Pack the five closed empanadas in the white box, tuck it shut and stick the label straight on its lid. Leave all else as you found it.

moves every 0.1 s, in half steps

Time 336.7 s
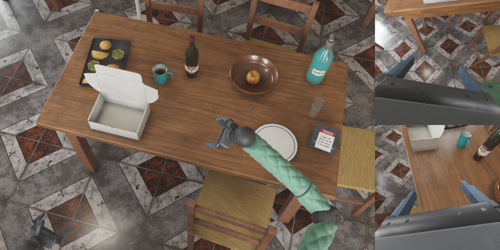C559 R525899479444568547538470588110e646917386 L358921379518566572587523457110e355976254

R501496497 L501496497
R501494497 L501494497
R502488499e495494503 L501488497e497488504
R504478498e495484503 L502478499e499480503
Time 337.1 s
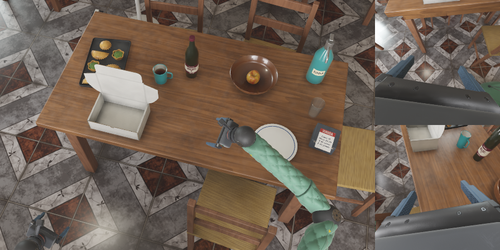C559 R525898479444568547538470588110e646917386 L358919379518567572587523457110e355976254

R503468496e496474502 L504468498e499470503
R503462496e496466502 L503462496e498462501
R501454497e495458503 L501452497e495454503
R501444497e494454505 L501444497e492448506
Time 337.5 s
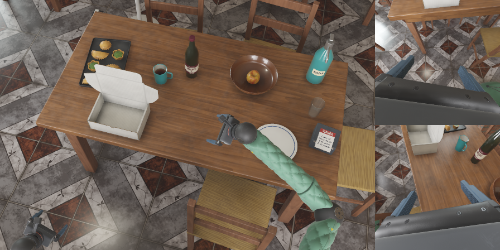C559 R525890479444568547538470588110e646909386 L358911379518566572587523457110e355968254

R501440497e492452506 L501440497e489446510
R502446499e494456505 L501446497e492450506
R502452499e495458503 L502452499e495454504
R501456497e495460503 L502454499e497456504
